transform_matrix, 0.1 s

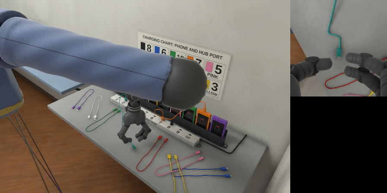R 530 -359 908, -7 -5 -100, 95 -29 -5, 24, tips 0 -24 159, 15 23 160, -15 23 160. Base. Camera 39 -950 1661, 58 61 -54, 73 -69 1
matrix: 0.290 0.955 -0.066 0.530 0.955 -0.293 -0.050 -0.359 -0.067 -0.049 -0.997 0.908; gripper: 0.024; thumb: 0.000 -0.024 0.159; index: 0.015 0.023 0.160; middle: -0.015 0.023 0.160
base: 0.000 0.000 0.000

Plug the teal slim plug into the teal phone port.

matrix: 0.305 0.952 -0.015 0.531 0.952 -0.305 -0.034 -0.351 -0.037 -0.004 -0.999 0.881; gripper: 0.026; thumb: 0.000 -0.025 0.159; middle: -0.015 0.024 0.160
